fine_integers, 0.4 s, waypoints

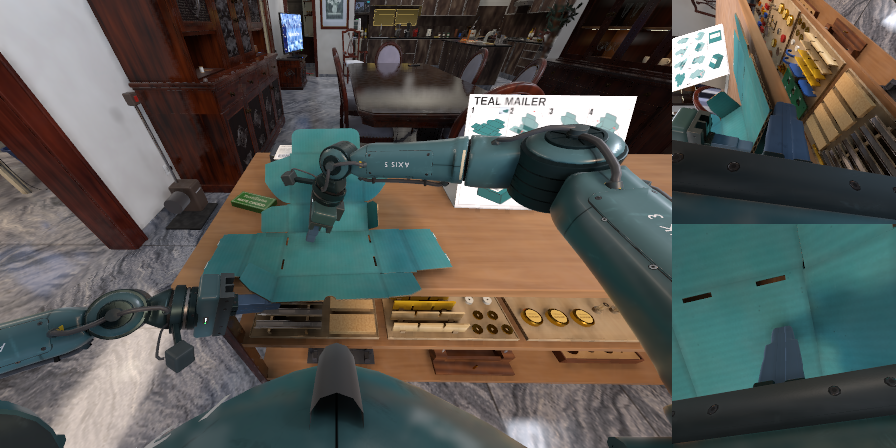R 498 61 840, 0 33 -94, 100 4 2, 0. L 324 117 840, 30 -86 -41, -13 39 -91, 0. Base. Head 0 42. Camera 111 0 1225, 75 0 -67, 0 -100 0
49772,6113,83982,-19990,-20882,-3527,0,32380,11714,84039,-4106,24602,-15958,0,0,0,0,19,7311

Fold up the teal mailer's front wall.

49459,6121,82529,-19947,-20866,-3299,0,35168,11830,87706,-2726,26543,-14483,137,-3,-9,-3,26,7306
